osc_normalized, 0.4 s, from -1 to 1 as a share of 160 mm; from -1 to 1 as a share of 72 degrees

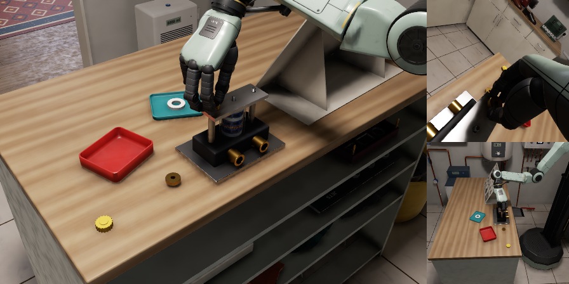R 632 83 147, 0 0 -100, 1 100 0, 19, tips 20 37 148, 31 74 150, 8 75 149, -14 52 67. Camera 208 685 628, 45 -64 -62, -81 -58 2

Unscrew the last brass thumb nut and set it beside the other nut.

[0.003, -0.001, -0.001, -0.002, -0.003, -0.042, 0.63, -0.006, -0.113, 0.031, 0.012, 0.058, 0.014, 0.004, 0.064, 0.017, 0.000, 0.000, 0.000]
